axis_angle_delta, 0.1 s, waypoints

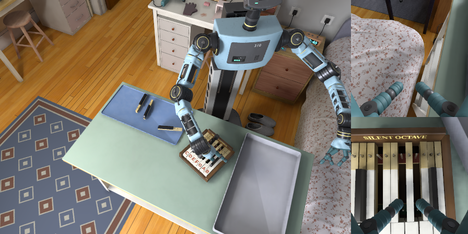R 521 -224 75, -25 36 -90, 79 61 2, 112, tips 19 -88 118, 19 88 118, -19 17 131, -19 -17 131. L 663 367 124, 70 -15 -69, -20 -98 1, 112, tips 19 88 119, 19 -88 119, -19 -17 132, -19 17 131. Base. Camera 1061 -457 1254, -55 5 -83, 9 100 0

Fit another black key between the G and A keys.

right position: -1.2 -1.2 1.8; rotation: 0.06 0.01 -1.00 12.5; thumb: 0.0 0.0 0.0; index: 0.0 0.0 0.0; middle: 0.0 0.0 0.0
left position: 0.0 0.0 0.0; rotation: -0.18 -0.98 0.03 0.9; thumb: 0.0 0.1 0.0; index: 0.0 0.0 0.0; middle: 0.0 0.0 0.0; ring: 0.0 0.0 0.0
base: 0.0 0.0 0.0
